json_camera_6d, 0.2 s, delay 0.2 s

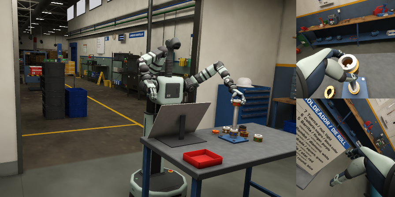R 21 -8 1637, -5 99 16, 49 16 -85, 81, tips 13 -10 103, 18 89 104, 3 90 105, -11 90 102. L 623 33 1742, -35 85 -39, -85 -12 51, 52, tips 13 -6 105, 20 -70 106, 5 -72 105, -8 -36 47. Base. Camera 546, 5 -99 -16
{"right": {"position": [0.021, -0.008, 1.637], "rotation": [0.868, -0.038, 0.495, 0.494, 0.164, -0.854], "gripper": 0.081, "thumb": [0.013, -0.010, 0.103], "index": [0.018, 0.089, 0.104], "middle": [0.003, 0.090, 0.105], "ring": [-0.011, 0.090, 0.102]}, "left": {"position": [0.623, 0.033, 1.742], "rotation": [-0.386, -0.507, -0.770, -0.855, -0.117, 0.506], "gripper": 0.052, "thumb": [0.013, -0.006, 0.105], "index": [0.020, -0.070, 0.106], "middle": [0.005, -0.072, 0.105], "ring": [-0.008, -0.036, 0.047]}, "base": [0.000, 0.000, 0.000]}

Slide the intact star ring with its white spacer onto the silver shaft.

{"right": {"position": [0.021, -0.008, 1.637], "rotation": [0.868, -0.038, 0.495, 0.494, 0.164, -0.854], "gripper": 0.081, "thumb": [0.013, -0.010, 0.103], "index": [0.018, 0.089, 0.104], "middle": [0.003, 0.090, 0.105], "ring": [-0.011, 0.090, 0.102]}, "left": {"position": [0.621, 0.059, 1.747], "rotation": [-0.387, -0.509, -0.769, -0.854, -0.116, 0.507], "gripper": 0.037, "thumb": [0.016, -0.039, 0.098], "index": [0.019, -0.056, 0.104], "middle": [0.005, -0.056, 0.102], "ring": [-0.008, -0.036, 0.047]}, "base": [0.000, 0.000, 0.000]}
